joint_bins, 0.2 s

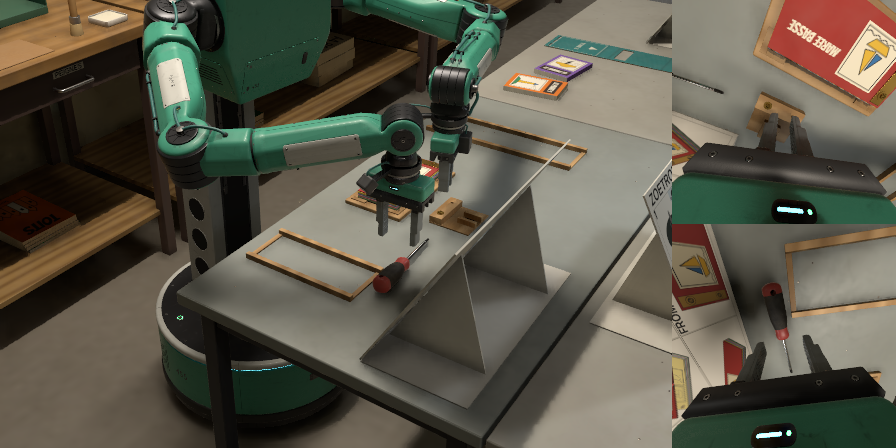R joints 73 35 -66 80 -105 100 120, 690 -242 84, -1 2 -100, -98 -18 0, 54. L joints 82 12 -84 80 81 -93 92, 629 -18 73, 1 0 -100, -41 91 0, 18. Torso joints 580. Base. Camera 1470 -1242 897, -58 62 -53, 73 68 0

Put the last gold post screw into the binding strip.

128 128 128 128 128 128 128 125 127 121 130 117 126 126 199 42 128 128 128 128
